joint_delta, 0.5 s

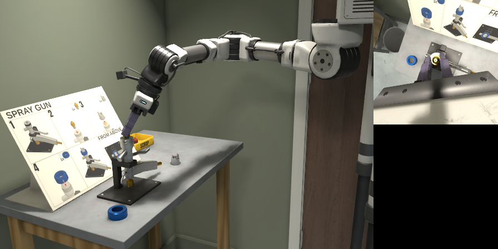R joints 34 94 -90 111 -113 72 58, 780 216 991, 47 19 -86, 40 -92 2, 20. Torso joints 688. Base. Camera 273 1129 1284, 32 -91 -26, -94 -33 -3

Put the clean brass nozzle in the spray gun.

R500495493501490496504524 B500500500
